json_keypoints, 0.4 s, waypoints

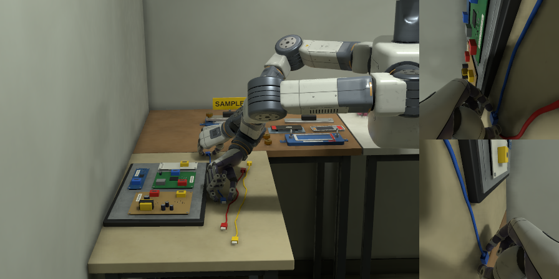R 637 -265 12, 21 -68 -70, 95 30 0, 14, tips 14 27 124, 15 67 126, 6 44 74, -10 40 66, -22 39 60. L 539 117 13, -18 70 -70, -97 -25 0, 14, tips 15 -27 124, 15 -67 125, 6 -44 75, -10 -40 66, -22 -39 60. Base. Camera 332 1670 678, 15 -94 -30, -99 -15 -3
{"right": {"points": [611.1, -182.6, 96.0, 620.6, -269.8, 12.4, 652.7, -259.8, 12.4], "thumb": [14.5, 26.6, 124.3], "index": [14.7, 66.8, 125.6], "middle": [6.3, 43.5, 74.4], "ring": [-9.6, 40.4, 66.4], "little": [-21.6, 38.5, 59.5]}, "left": {"points": [560.7, 33.3, 96.3, 522.9, 112.7, 12.9, 555.4, 121.0, 12.9], "thumb": [14.9, -26.9, 124.5], "index": [15.4, -67.3, 125.5], "middle": [6.2, -43.5, 74.7], "ring": [-9.6, -40.1, 66.1], "little": [-21.6, -39.4, 59.8]}, "base": [0.0, 0.0, 0.000]}

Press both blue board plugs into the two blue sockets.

{"right": {"points": [611.9, -183.0, 95.2, 626.8, -268.3, 11.5, 647.4, -261.9, 11.5], "thumb": [14.8, 35.0, 124.4], "index": [16.0, 56.3, 126.0], "middle": [6.1, 44.2, 74.4], "ring": [-10.1, 40.5, 66.2], "little": [-21.5, 38.5, 59.5]}, "left": {"points": [560.7, 33.6, 95.6, 528.0, 114.0, 12.0, 550.2, 119.7, 11.9], "thumb": [14.7, -34.9, 124.5], "index": [15.2, -59.0, 125.8], "middle": [6.2, -43.5, 74.8], "ring": [-9.6, -40.0, 66.1], "little": [-21.0, -38.8, 60.3]}, "base": [0.1, 0.0, 0.000]}
